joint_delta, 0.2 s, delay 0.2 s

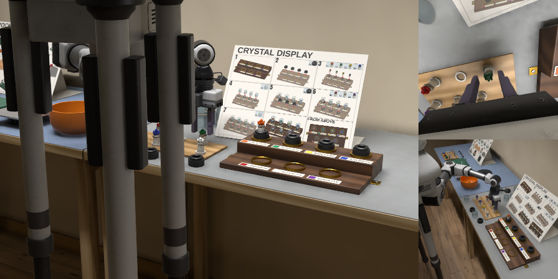R joints -50 91 93 117 91 87 128, 674 -65 855, 1 0 -100, -27 -96 0, 42. Torso joints 614. Base. Camera -992 -513 1355, 93 24 -29, 25 -97 0

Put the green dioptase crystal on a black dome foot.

R500491516499516489499500 B500500500
